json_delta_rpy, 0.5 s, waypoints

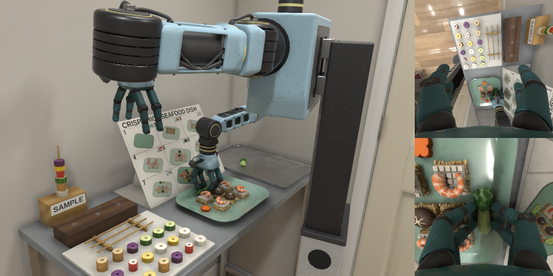R 309 -119 25, 0 0 -100, 97 -23 0, 26, tips 19 -21 131, 19 20 130, -19 20 130, -19 -20 131. L 341 241 346, 0 0 -100, 93 -36 0, 112, tips 19 66 131, 19 -66 131, -19 -66 131, -19 66 131. Base. Camera -134 899 560, 38 -87 -30, -91 -41 4

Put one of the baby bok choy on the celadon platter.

{"right": {"position": {"x": -7.8, "y": -35.0, "z": 29.7}, "rotation": {"roll": -0.1, "pitch": 0.1, "yaw": 0.9}, "grip": 0.32, "thumb": {"thumb_x": 0.0, "thumb_y": -4.0, "thumb_z": 0.0}, "index": {"index_x": 0.0, "index_y": 6.2, "index_z": 1.3}, "middle": {"middle_x": 0.0, "middle_y": 5.1, "middle_z": 1.3}, "ring": {"ring_x": 0.0, "ring_y": -4.9, "ring_z": 0.0}}, "left": {"position": {"x": 0.6, "y": 0.0, "z": -0.1}, "rotation": {"roll": 0.1, "pitch": 0.0, "yaw": 0.0}}, "base": {"forward": -0.1, "left": 0.1, "turn_left": 0.0}}
